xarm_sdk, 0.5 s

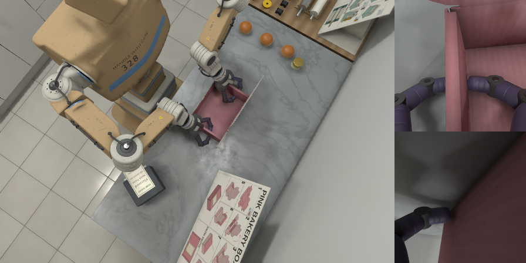R 479 -90 5, 62 16 -76, -31 95 -5, 15, tips 0 -18 129, 0 13 128. L 483 119 13, 65 6 -76, -2 -100 -10, 12, tips 0 15 129, 0 -13 130. Base. Camera 533 -279 1068, -10 16 -98, 84 55 0
right.set_servo_cartesian([478.9, -90.0, 4.8, -176.0, 40.0, -159.1])
right.set_gripper_position(99)
right.move_thumb(0.0, -17.9, 129.5)
right.move_index(0.0, 13.4, 128.2)
left.set_servo_cartesian([483.1, 119.1, 12.8, -172.7, -40.3, -6.0])
left.set_gripper_position(78)
left.move_thumb(0.0, 15.4, 129.2)
left.move_index(0.0, -12.7, 130.4)
base.move(0.0, 0.0, 0.0)

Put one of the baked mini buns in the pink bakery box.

right.set_servo_cartesian([474.5, -99.6, 72.4, -183.9, 38.3, -163.6])
right.set_gripper_position(200)
right.move_thumb(0.0, -24.1, 130.2)
right.move_index(0.0, 21.8, 129.8)
left.set_servo_cartesian([467.6, 129.5, 82.4, -181.7, -37.7, 1.7])
left.set_gripper_position(499)
left.move_thumb(0.0, 46.7, 146.1)
left.move_index(0.0, -45.1, 146.3)
